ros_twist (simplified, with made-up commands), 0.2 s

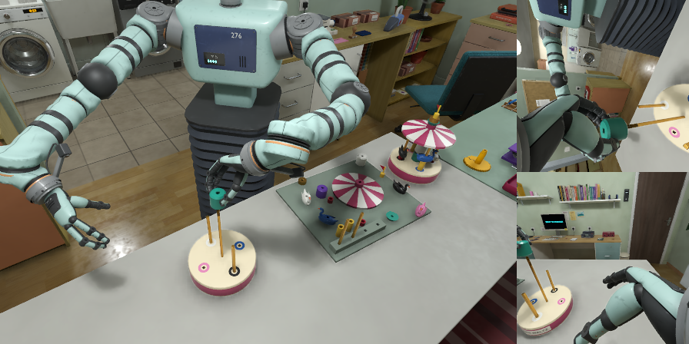R 646 -121 200, -35 62 -70, 88 47 -2, 81, tips 13 -10 103, 18 89 104, 3 90 105. L 574 110 262, 41 -39 -83, 67 74 -2, 27, tips 13 -18 104, 20 -59 105, 5 -57 105. Base. Camera 1002 264 711, -75 -12 -65, -18 98 2

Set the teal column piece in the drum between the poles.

right_twist: {linear: {x: 0.000, y: 0.000, z: 0.000}, angular: {x: 0.00, y: 0.00, z: 0.00}}
right_gripper: {position: 0.081}
right_thumb: {thumb_x: 0.000, thumb_y: 0.000, thumb_z: 0.000}
right_index: {index_x: 0.000, index_y: 0.000, index_z: 0.000}
right_middle: {middle_x: 0.000, middle_y: 0.000, middle_z: 0.000}
left_twist: {linear: {x: 0.006, y: 0.000, z: -0.038}, angular: {x: 0.02, y: 0.07, z: 0.00}}
left_gripper: {position: 0.013}
left_thumb: {thumb_x: 0.000, thumb_y: 0.000, thumb_z: 0.000}
left_index: {index_x: 0.000, index_y: 0.000, index_z: 0.000}
left_middle: {middle_x: 0.000, middle_y: 0.000, middle_z: 0.000}
cmd_vel: {linear: {x: 0.000, y: 0.000}, angular: {z: 0.00}}
